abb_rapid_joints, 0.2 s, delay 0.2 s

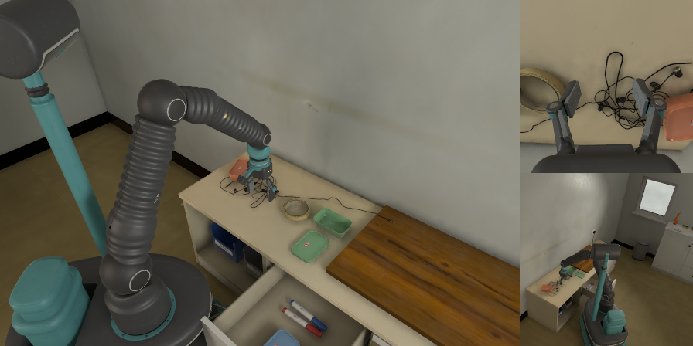R joints -47 24 110 0 47 -6, 404 374 445, 0 0 -100, -80 60 0, 73. Torso joints 89. Camera 399 -596 1282, 0 79 -61, 100 -4 -4
MoveAbsJ [-47.4,23.6,110.0,-0.1,46.5,-5.5], vmax, fine, tool0;
g_MoveTo 73.4;
Set_torso [89.0];

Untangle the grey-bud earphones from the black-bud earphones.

MoveAbsJ [-47.2,25.6,112.4,-0.1,42.0,-5.7], vmax, fine, tool0;
g_MoveTo 13.8;
